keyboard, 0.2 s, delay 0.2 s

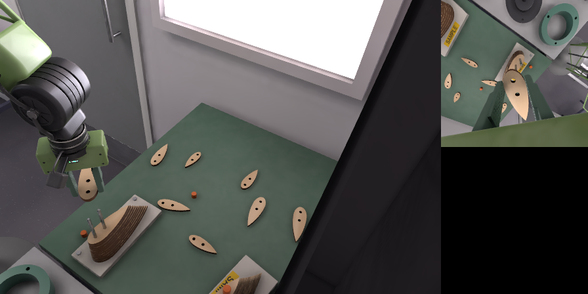R -247 562 434, 0 100 0, -97 0 -25, 39. Camera 827, 3 70 71, 100 -4 0

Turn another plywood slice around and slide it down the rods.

> a5 f24 e14 x3
